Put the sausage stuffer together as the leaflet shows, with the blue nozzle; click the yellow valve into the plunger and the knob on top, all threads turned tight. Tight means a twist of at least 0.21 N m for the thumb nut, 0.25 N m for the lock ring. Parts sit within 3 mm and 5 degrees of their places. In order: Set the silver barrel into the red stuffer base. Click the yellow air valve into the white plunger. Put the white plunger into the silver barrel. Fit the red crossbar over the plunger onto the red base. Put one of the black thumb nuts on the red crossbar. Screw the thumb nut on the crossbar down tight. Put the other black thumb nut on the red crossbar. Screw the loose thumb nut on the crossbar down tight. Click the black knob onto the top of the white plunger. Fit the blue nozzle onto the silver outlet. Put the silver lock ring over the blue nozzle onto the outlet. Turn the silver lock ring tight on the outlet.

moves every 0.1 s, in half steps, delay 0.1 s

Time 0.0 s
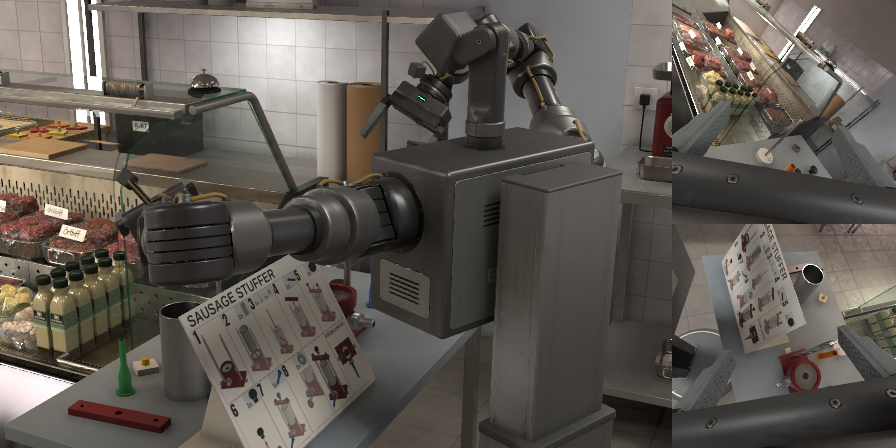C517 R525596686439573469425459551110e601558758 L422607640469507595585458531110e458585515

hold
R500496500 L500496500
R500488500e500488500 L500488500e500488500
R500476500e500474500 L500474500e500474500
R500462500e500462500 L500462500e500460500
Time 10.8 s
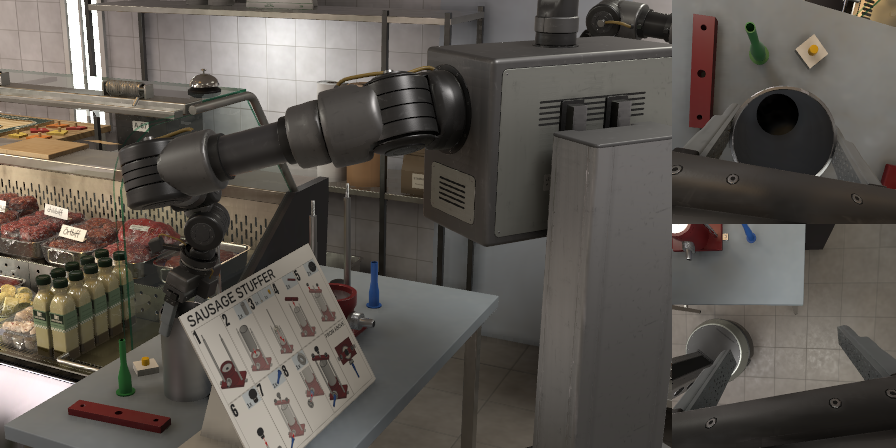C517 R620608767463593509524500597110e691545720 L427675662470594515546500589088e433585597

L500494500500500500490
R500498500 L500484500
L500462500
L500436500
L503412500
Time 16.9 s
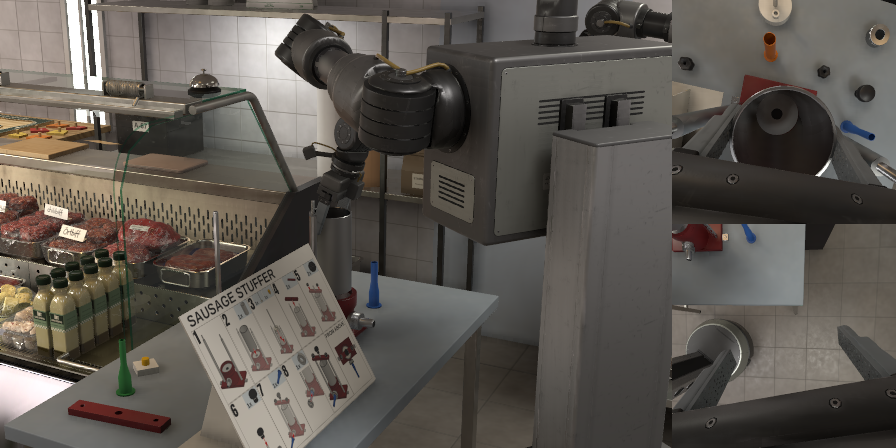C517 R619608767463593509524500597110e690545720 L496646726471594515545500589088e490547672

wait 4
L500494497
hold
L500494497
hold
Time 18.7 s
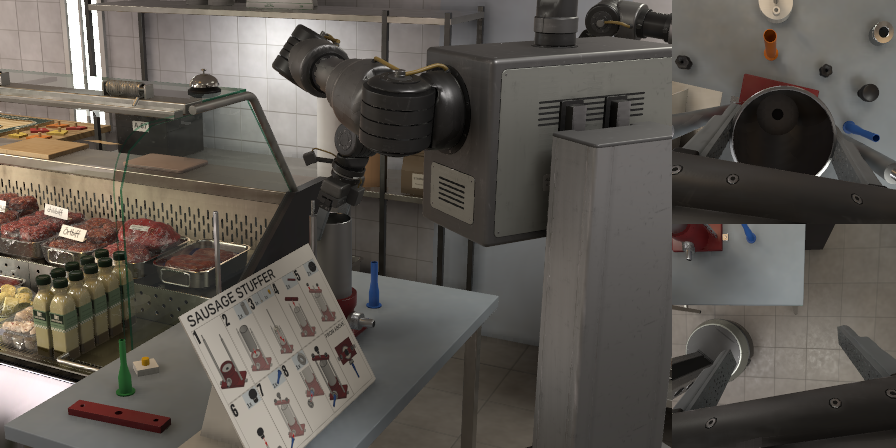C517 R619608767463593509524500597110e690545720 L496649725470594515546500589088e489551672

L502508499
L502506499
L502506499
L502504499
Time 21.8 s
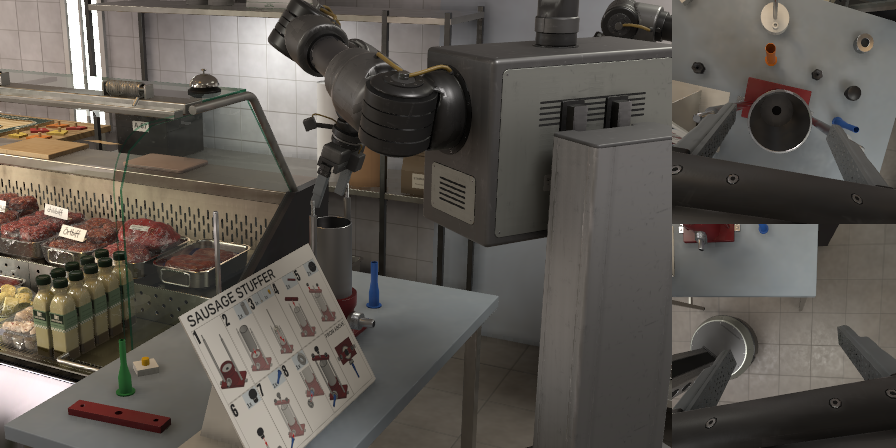C517 R622608752463593509524500597110e699547714 L496628725470594515546500589097e487538668

L498464501e514458491
R500500500 L500482500
hold
hold
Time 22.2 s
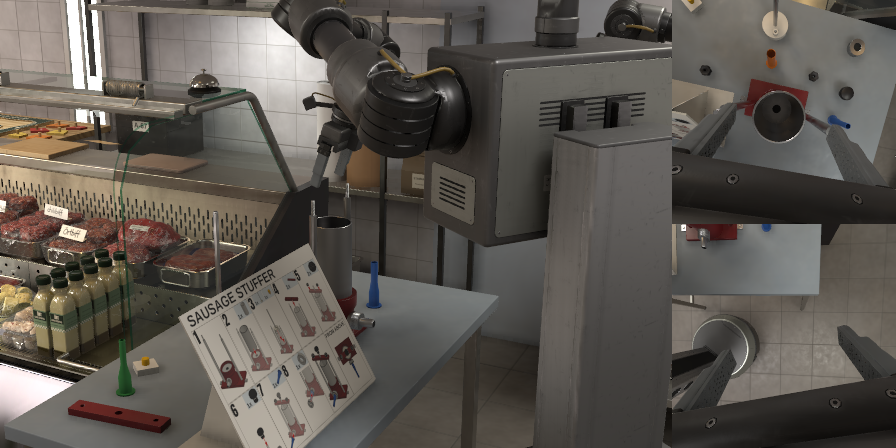C517 R622608750463593509524500597110e700548714 L496620725471594515546500589097e489529667

hold
hold
hold
L498502501
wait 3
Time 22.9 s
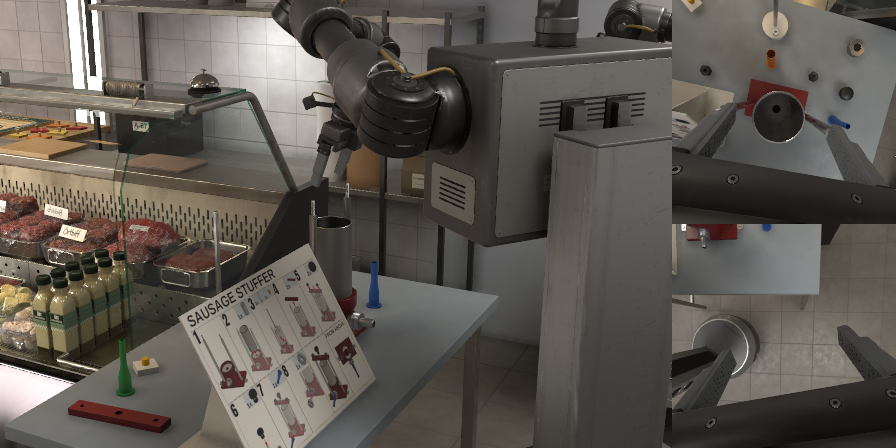C517 R622608750463593509524500597110e700548714 L496620725471594515546500589097e489529667

B501500499
B508500492
B521500480
R501502504 L499502506 B535499466
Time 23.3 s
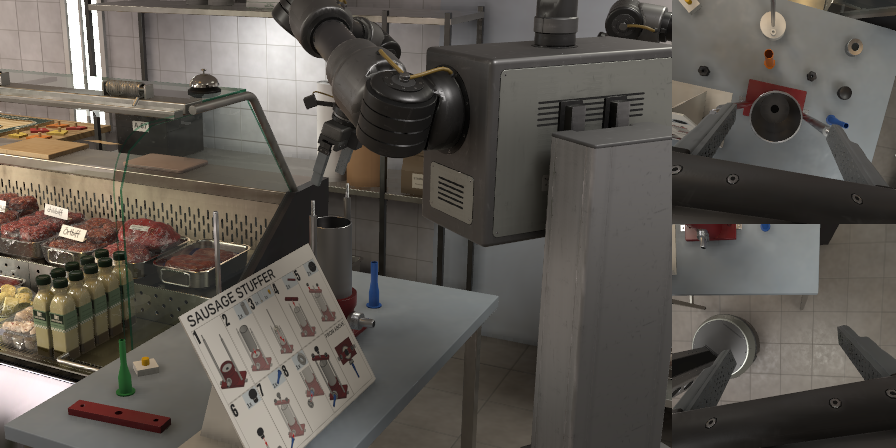C517 R623608750463593510525500597110e700548714 L497619728471594516547500588097e489529668

B546498455
L501506514 B554497447
L503504510 B557497447
R504500499 B556497448
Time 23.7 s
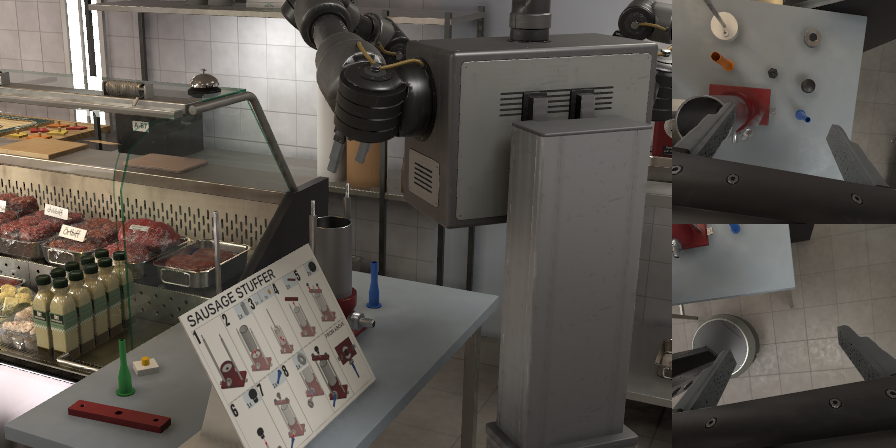C517 R637608764465593514539500592110e707548715 L508620759473594519559500581097e492529697

B548498455
R501496492 B538499464
B526499476
R495496494 B510500489
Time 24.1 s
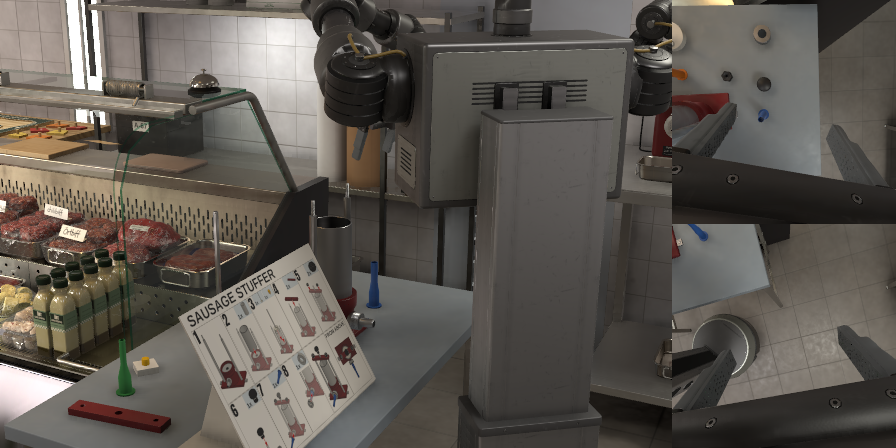C517 R650609775467593518550500587110e715548718 L522620787476594522568501573097e499529729

L495496491 B501500501
B499500510
B500500517
B500500524
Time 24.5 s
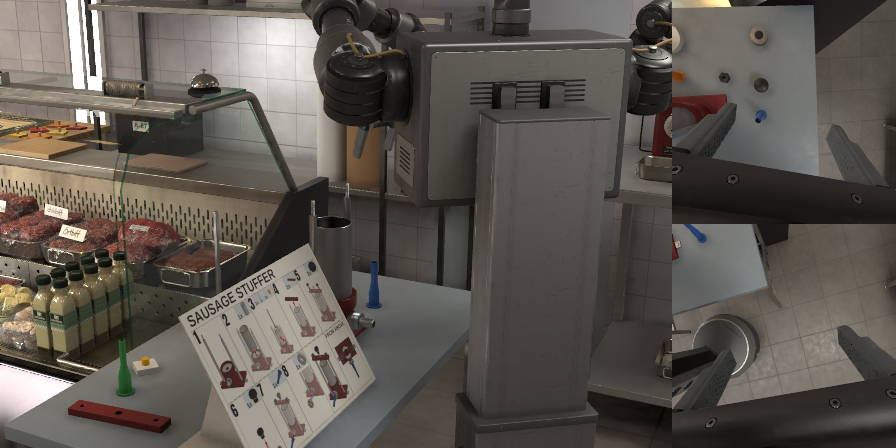C517 R650608775467593519550500587110e715548720 L522619787476594522568500573097e499529732

R496504508 B500500531
R495502507 L497504505 B500500538
L496500498 B500500544
B500500549
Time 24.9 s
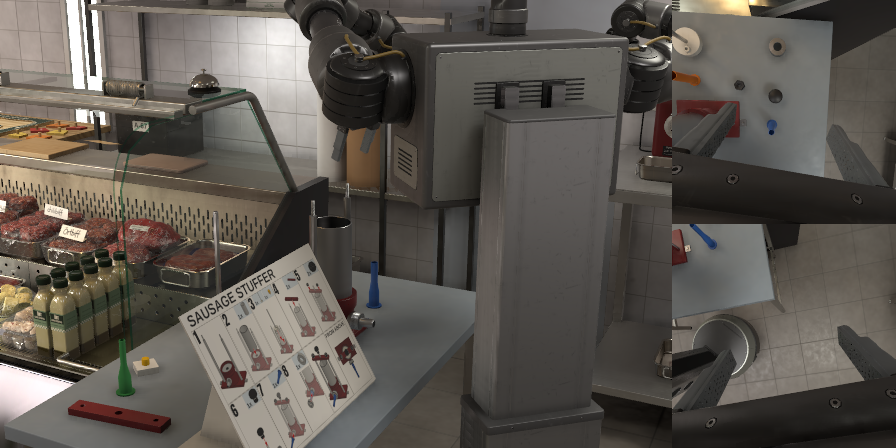C517 R635609783465593515540500592110e707548731 L506620781473594520560500580097e491529725

B500500555
B500500561
L498502501500498500500 B500500566
R497502503 L498502501 B500500569
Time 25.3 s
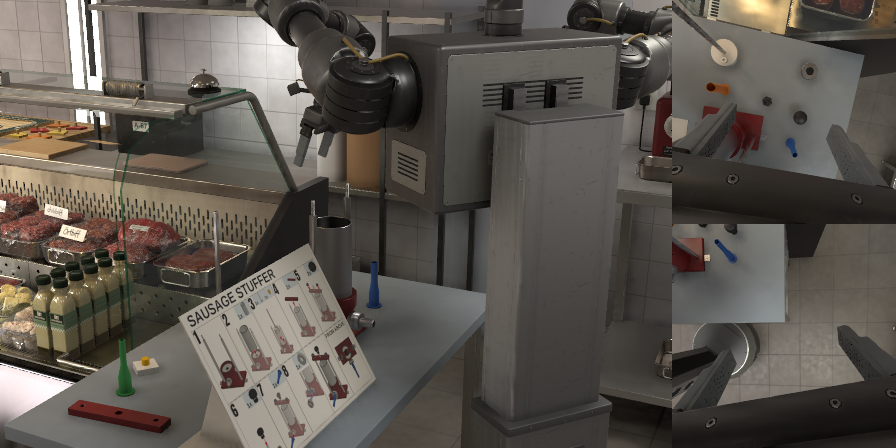C517 R609608790463593509524500597110e690548751 L483620766471594515546500589097e477529710

L499500498 B500500574
B500500576
B500500580
B500500583
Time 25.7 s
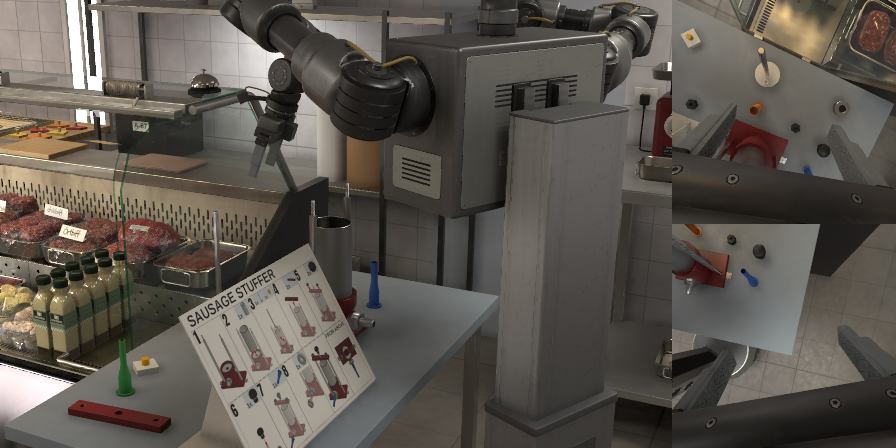C517 R579608794462593502505500600110e663548773 L460620746468594509527500596097e464529687

R499498498 B500500583
R500500500500498500500 B500500585
B500500586
B500500587
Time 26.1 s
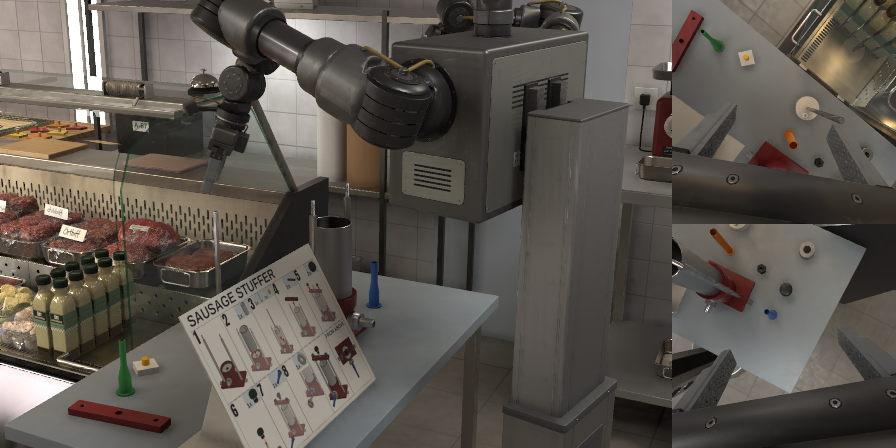C517 R535608789463593491477500597110e626548790 L434620710467594500500500600097e455529658

R500498497 B500500586
B500500585
B500500583
B500500579
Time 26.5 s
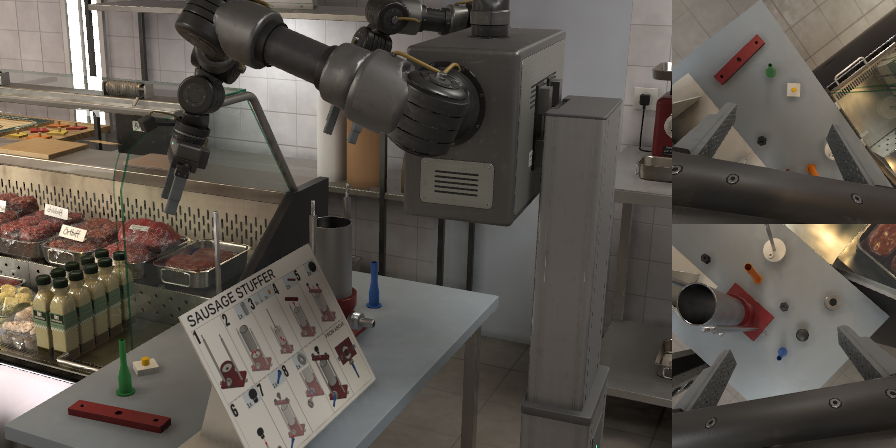C517 R498608773467593482452500588110e585548798 L420620671468594491474500597097e454529626

B500500577
B500500575
B500500570
B500500566
